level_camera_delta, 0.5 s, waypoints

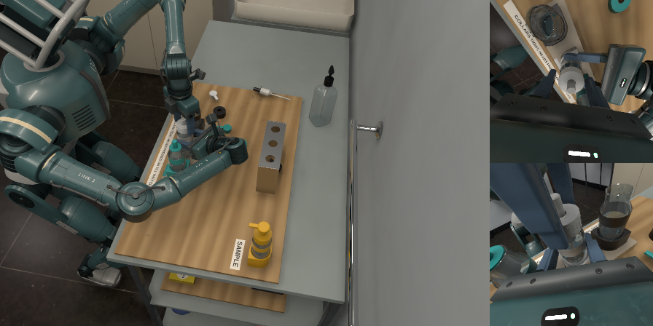R -155 901 832, -76 35 55, 59 0 81, 48. L -152 845 832, 0 100 1, 65 1 -76, 57. Base. Camera 1004, 3 78 63, 100 -3 0

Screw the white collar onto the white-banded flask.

R500500500500500500490 L500500500501462499451 B500500500
